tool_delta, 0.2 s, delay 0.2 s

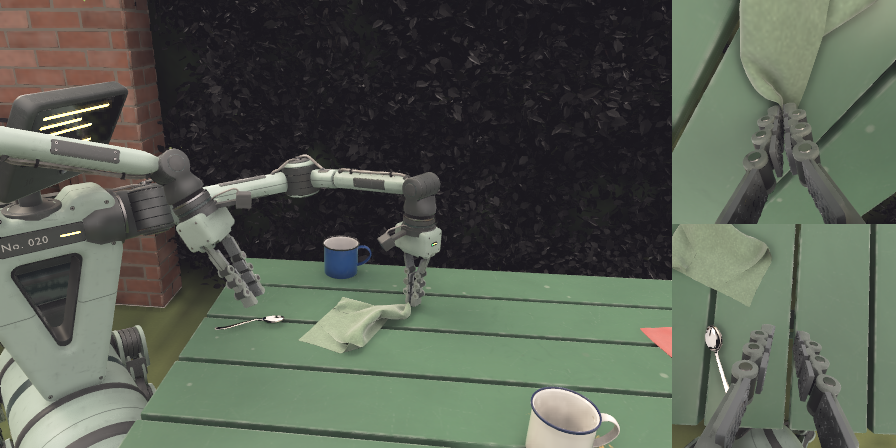R -146 416 749, 49 87 -6, -23 7 -97, 22. L 169 527 928, 0 100 0, -67 0 75, 2. Camera 553, 0 36 93, 100 -1 0

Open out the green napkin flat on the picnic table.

R516432584511523472500 L500500500500500500498
